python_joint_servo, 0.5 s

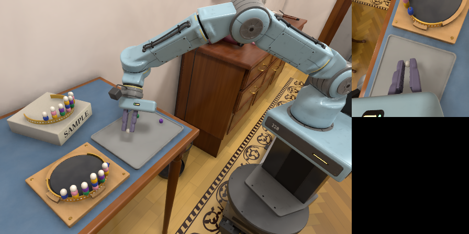R joints 22 61 -14 66 -98 -74 -92, 714 -218 845, 40 50 -77, 77 -64 -1, 12. Torso joints 476. Camera 905 257 1289, -49 -62 -61, -83 55 10
arm.servo_j([0.382, 1.068, -0.243, 1.149, -1.714, -1.291, -1.609])
arm.gripper.move(0.012)
torso.move(0.476)

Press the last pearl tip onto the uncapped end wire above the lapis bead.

arm.servo_j([0.288, 1.191, -0.242, 0.789, -1.755, -1.350, -1.286])
arm.gripper.move(0.007)
